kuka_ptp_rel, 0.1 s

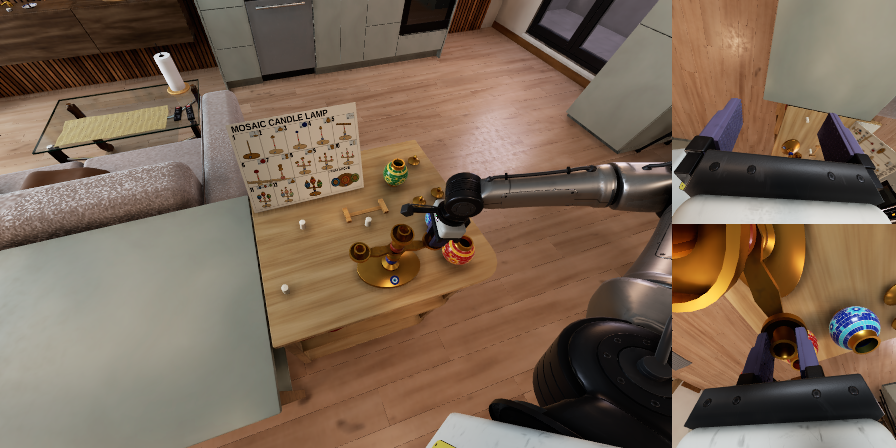R joints 70 97 -99 127 74 -66 166, 288 -475 161, 0 0 -100, 74 -67 0, 29. L joints 116 64 -97 119 108 -99 124, 420 310 445, 0 0 -100, 93 -36 0, 94. Torso joints 398. Base. Camera 212 -46 754, 40 -36 -84, -66 -75 0

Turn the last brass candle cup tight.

R: PTP_REL {A1 0.00, A2 0.01, A3 -0.01, A4 0.01, A5 0.00, A6 0.00, A7 0.07}
R: GRIP(44.3)
